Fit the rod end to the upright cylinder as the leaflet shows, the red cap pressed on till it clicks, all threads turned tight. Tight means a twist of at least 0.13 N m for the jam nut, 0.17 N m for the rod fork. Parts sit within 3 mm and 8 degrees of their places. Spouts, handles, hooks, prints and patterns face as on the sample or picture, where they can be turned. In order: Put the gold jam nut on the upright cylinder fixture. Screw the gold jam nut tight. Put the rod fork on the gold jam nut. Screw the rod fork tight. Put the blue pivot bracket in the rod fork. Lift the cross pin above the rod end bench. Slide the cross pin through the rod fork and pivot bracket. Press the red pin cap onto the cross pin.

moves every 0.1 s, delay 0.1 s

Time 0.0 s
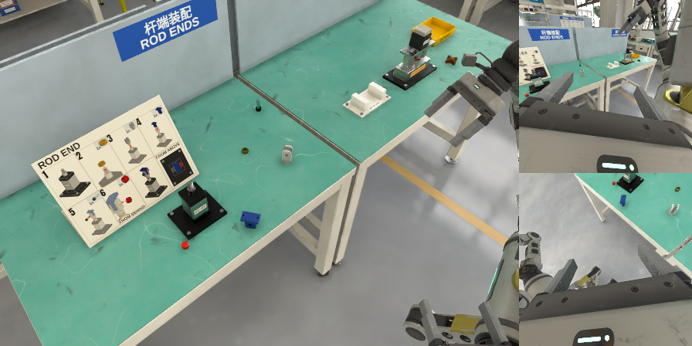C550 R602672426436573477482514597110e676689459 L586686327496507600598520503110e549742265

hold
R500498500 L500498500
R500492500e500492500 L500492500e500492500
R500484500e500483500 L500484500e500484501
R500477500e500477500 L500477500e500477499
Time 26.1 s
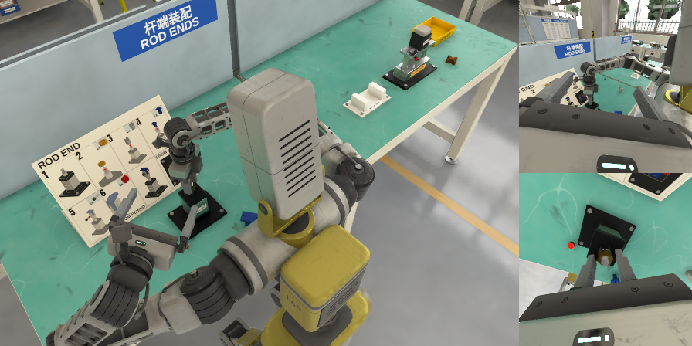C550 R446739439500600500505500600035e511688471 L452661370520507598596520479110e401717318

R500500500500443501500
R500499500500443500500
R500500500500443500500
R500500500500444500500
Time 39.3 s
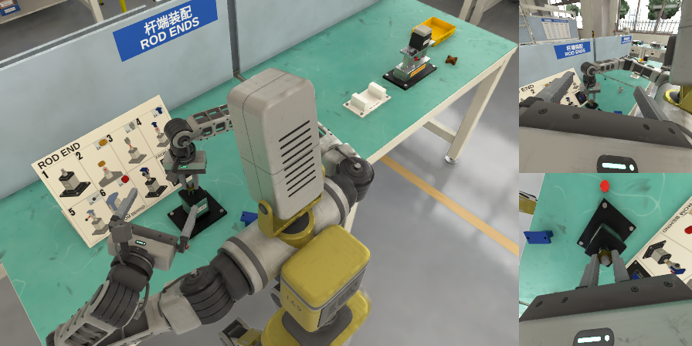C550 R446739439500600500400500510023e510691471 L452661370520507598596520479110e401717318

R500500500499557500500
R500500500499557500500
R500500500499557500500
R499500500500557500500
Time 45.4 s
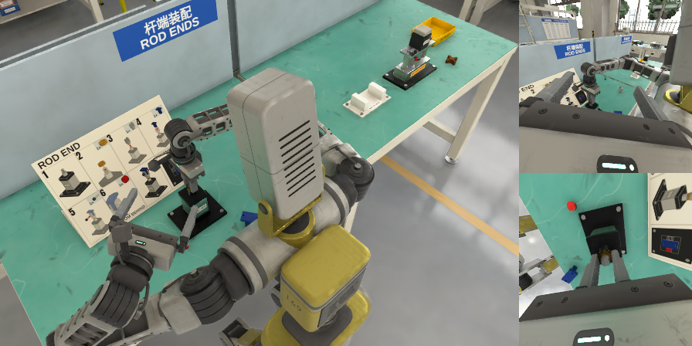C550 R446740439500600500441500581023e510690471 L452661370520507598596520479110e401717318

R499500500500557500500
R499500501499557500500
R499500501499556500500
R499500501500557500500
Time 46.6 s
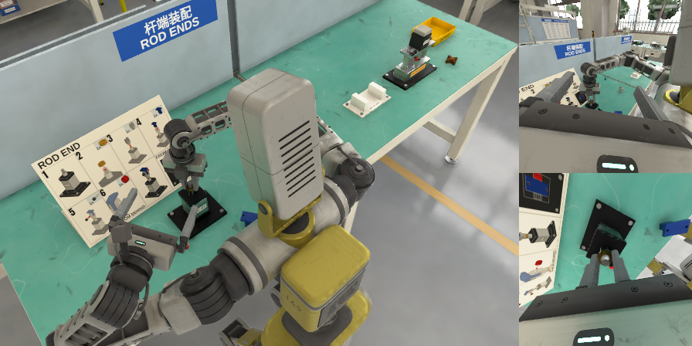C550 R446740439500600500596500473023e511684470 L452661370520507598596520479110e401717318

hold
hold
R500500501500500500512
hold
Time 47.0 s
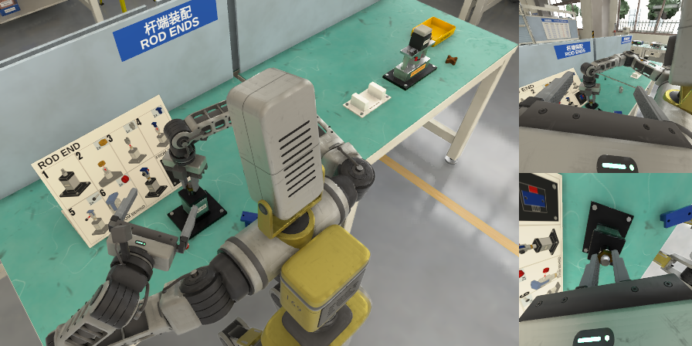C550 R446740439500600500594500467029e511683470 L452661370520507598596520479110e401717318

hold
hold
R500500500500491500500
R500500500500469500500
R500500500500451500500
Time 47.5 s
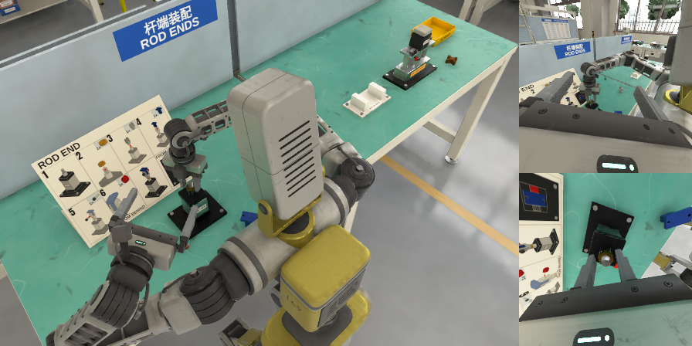C550 R446740439500600500596500471035e511683470 L452661370520507598596520479110e401717318

R500500500500445500500
R500500500500444501500
R500500500500443500500
R500500500500443500500
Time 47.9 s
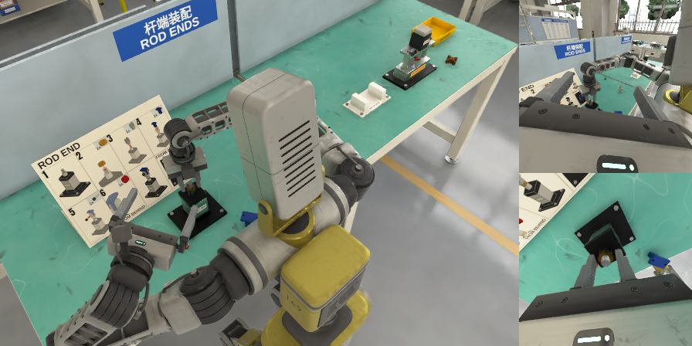C550 R446740439500600500589500545035e511686471 L452661370520507598596520479110e401717318

R499500500500443500500
R500500500500443500500
R500500500500443500500
R500500500500444501500
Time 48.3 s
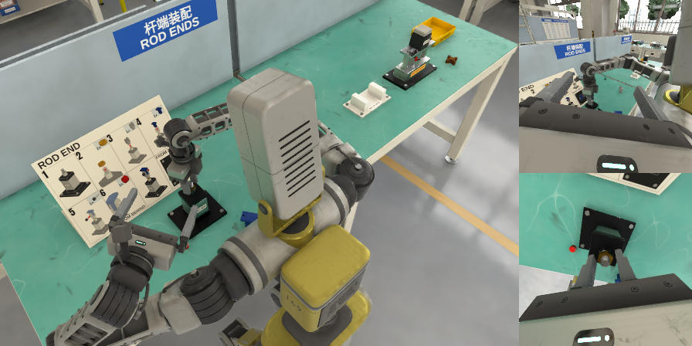C550 R446740439500600500515500599035e510689471 L452661370520507598596520479110e401717318

R500500500500444501500
R501500500500443500500
R500500500500443500500
R500500500500443500500
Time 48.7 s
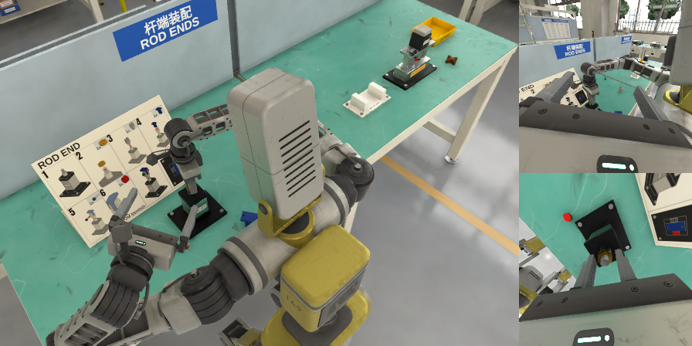C550 R446740439500600500445500584035e510690471 L452661370520507598596520479110e401717318

R500500500501443500500
R500500500501443500500
R500500500500443500500
R500500500500444500500
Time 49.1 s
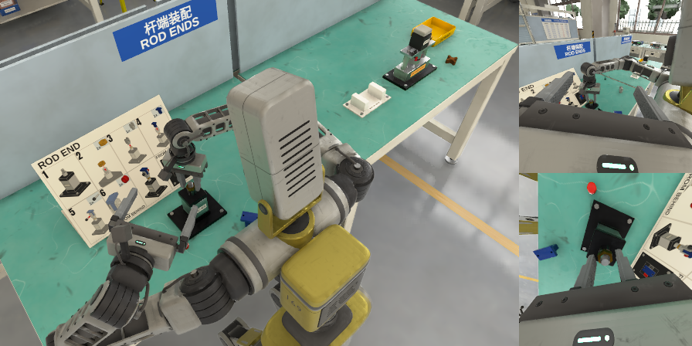C550 R446740439500600501401500515035e510691471 L452661370520507598596520479110e401717318

R500500500500444500500
R500500500500452500500
R500500500500473500500
hold
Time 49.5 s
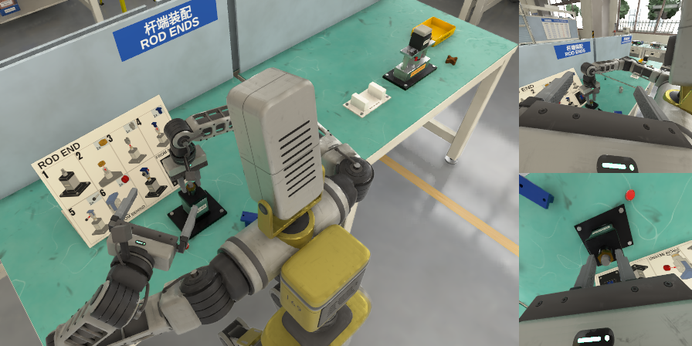C550 R446740439500600500419500441035e510693472 L452661370520507598596520479110e401717318

hold
R500500500500500500485
hold
hold
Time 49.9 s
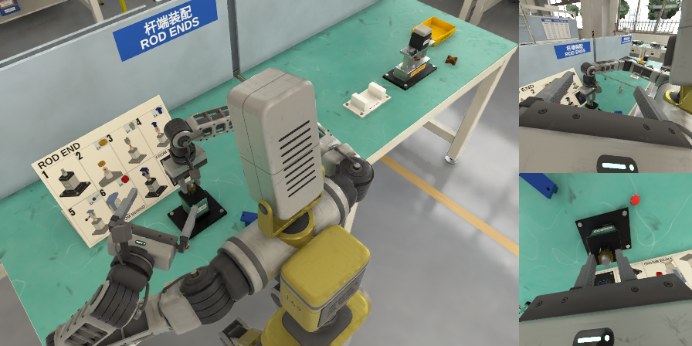C550 R446740439500600500424500435030e510693472 L452661370520507598596520479110e401717318

hold
R500500500500509500500
R500500501500530500495
R500500501500547500500
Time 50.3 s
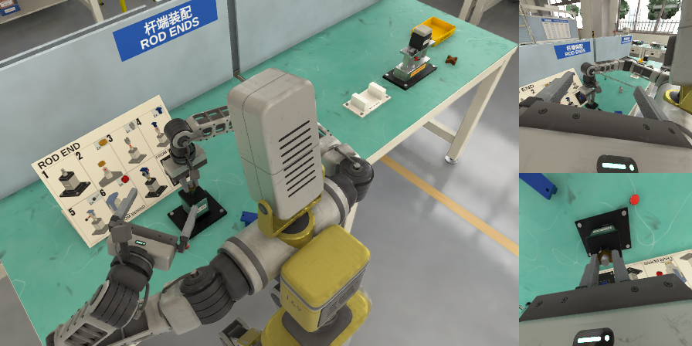C550 R446740439500600500421500438024e510693472 L452661370520507598596520479110e401717318

R500500500500554500500
R500500500500555500500e501494500
R500500500500555500500
R500500500499555500500
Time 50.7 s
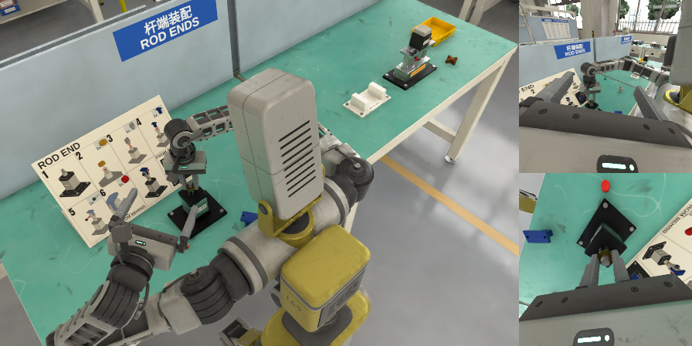C550 R446740439500600500400500508023e510691471 L452661370520507598596520479110e401717318

R500500500499555500500
R500500500500555500500
R500500501500555500500
R499500501500555500500
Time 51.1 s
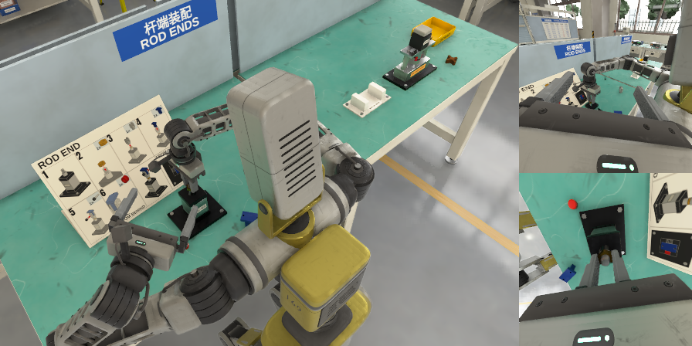C550 R446740439500600500437500578023e510690471 L452661370520507598596520479110e401717319

R499500501500556500500
R499500501500556500500
R499500501500555500500
R499500501500555500500
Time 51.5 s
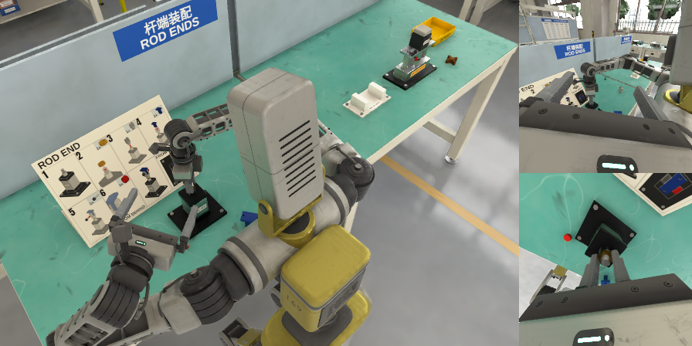C550 R446740439500600500514500599023e510689471 L452661370520507598596520479110e401717319

R499500501500555500500
R499500501500555500490
R499500501500555500500e503492500
R500500501500553501500
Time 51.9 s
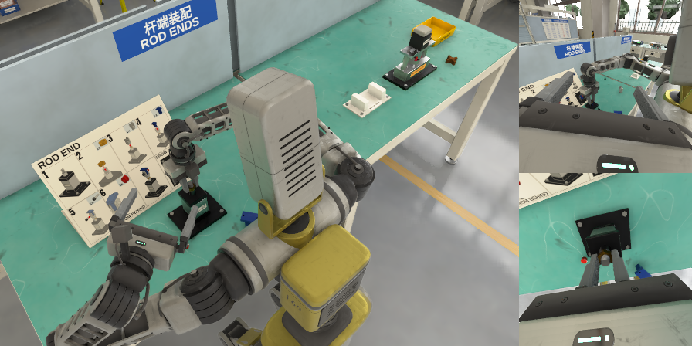C550 R446740439500600500581500558023e510687471 L452661370520507598596520479110e401717319

R500500501500548500500
R500500501500540500500
R500500501500531501500
R500500501500524500500
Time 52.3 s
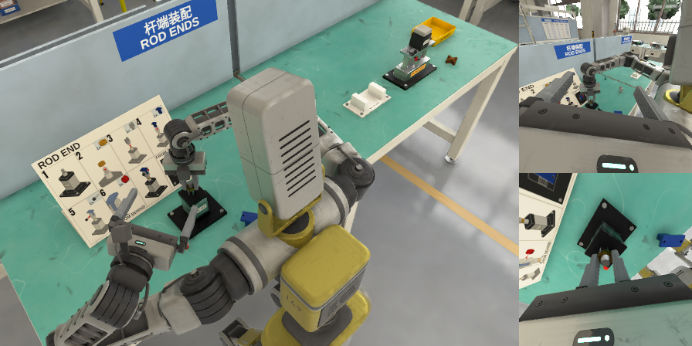C550 R446740439500600500600500493023e511684471 L452661370520507598596520479110e401717318

R500500501500521500500
R500500501500518501500
R500500501500510501500
hold
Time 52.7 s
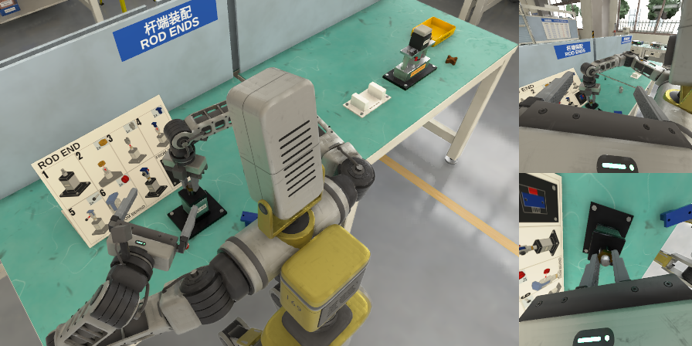C550 R446740439500600500593500464023e511683470 L452661370520507598596520479110e401717318

R500500501500504500500
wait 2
R500500501500503500514
R500500501500502500500
hold
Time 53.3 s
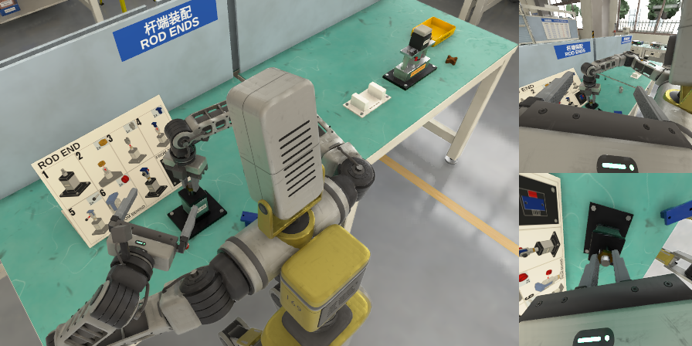C550 R446740439499600500592500462037e511684471 L452661370520507598596520479110e401717318

hold
hold
R500500499500497500500
R500500499500484500500
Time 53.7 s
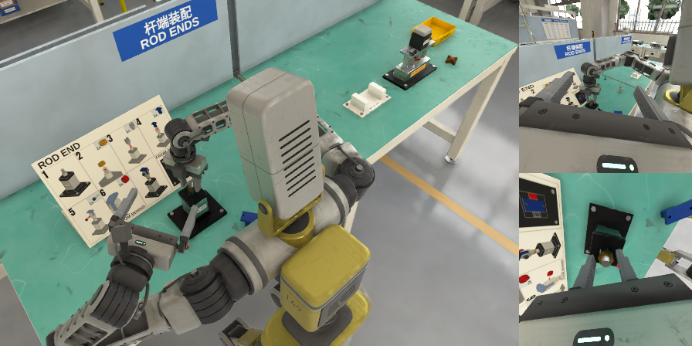C550 R446740439500600500592500461037e511684471 L452661370520507598596520479110e401717318

R500500500500470500500
R500500500500463500500
R500499500500464500500
R500489500500476500500
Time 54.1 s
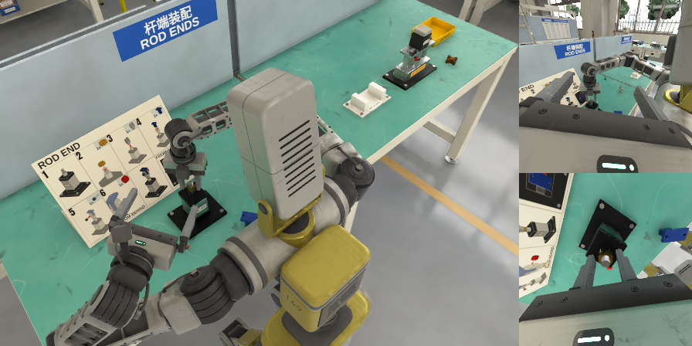C550 R446740439500600500600500497037e511685471 L452661370520507598596520479110e401717318

R502479502500489500517
R513477510500492500500
R526482521500488500500
R537492529500485500500
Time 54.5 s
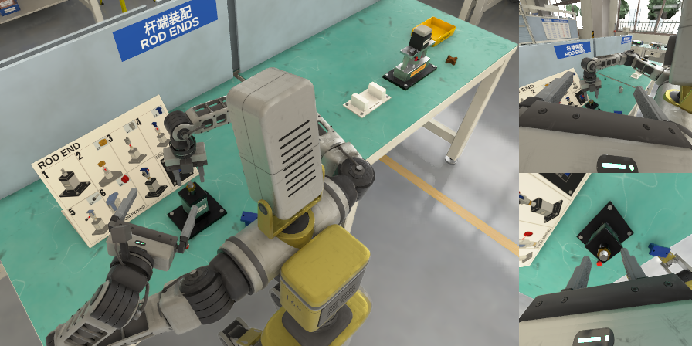C550 R448733441500600500598500522054e513682472 L452661369520507598596520479110e401717318

R541500533500483500500
R542505534500482500500
R542507534500482500500
R543508533501482499500
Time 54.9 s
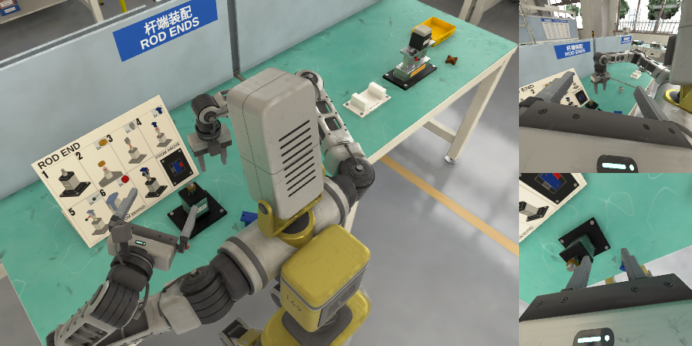C550 R465732454499600500589501545054e532684481 L452661370520507598596520479110e401717319

R543507533501483499500
R542507534500483499500
R542508534500482500500
R542509533500482500500e550508498
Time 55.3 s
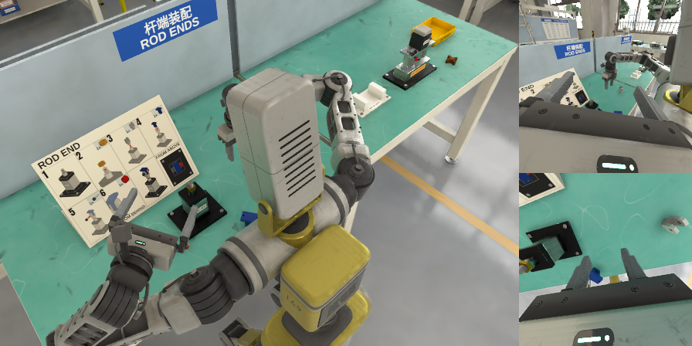C550 R483735468500600500575500567054e553689485 L452661370520507598596520479110e401717319

R543509533500482500500e547506494
R542509533500482499500
R542510533501482499500
R542511533501482500500
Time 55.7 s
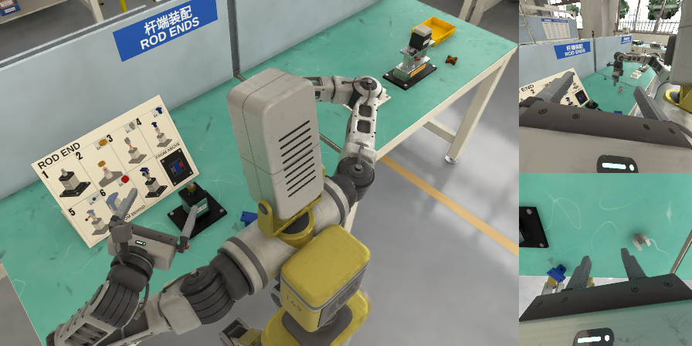C550 R502739483500600499554501584054e574692483 L452661370520507598596520479110e401717318

R540514530500482500500
R529519523500483500500
R518523514500486499500
R508521507501490499500
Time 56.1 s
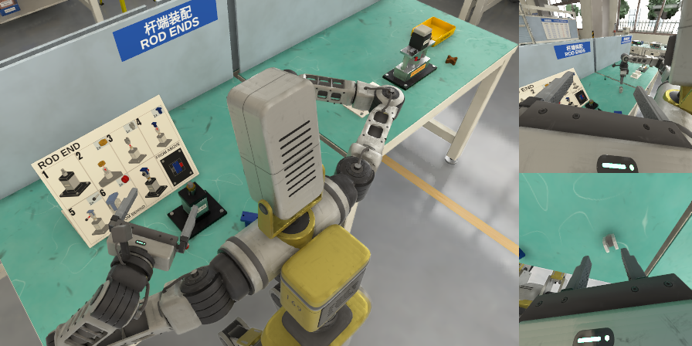C550 R519746496499600499528501596054e589697477 L452661370520507598596520479110e401717318

R503516502501494500500
R500509500500497500500
R499503500500499500500
hold
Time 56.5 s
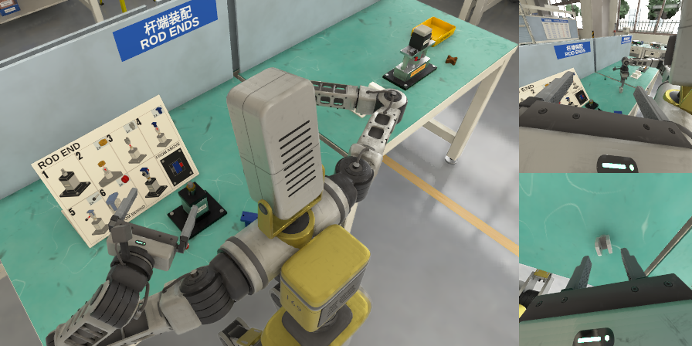C550 R520752497500600500521500598054e590698477 L452661370520507598596520479110e401717318

hold
R500509499
R499519498
R499526498
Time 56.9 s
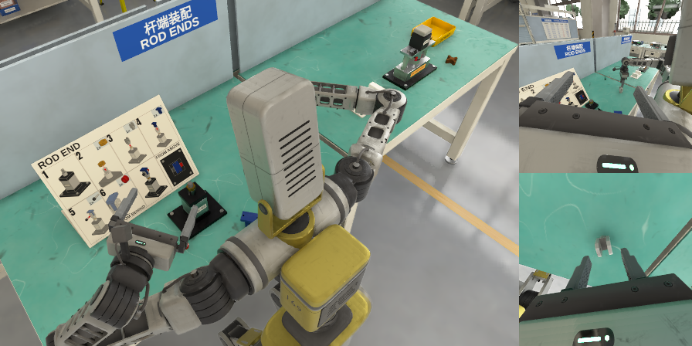C550 R520754496500600500521500598054e589698477 L452661370520507598596520479110e401717318

R499527498500499500500
R500526499
R500523500
R500517500
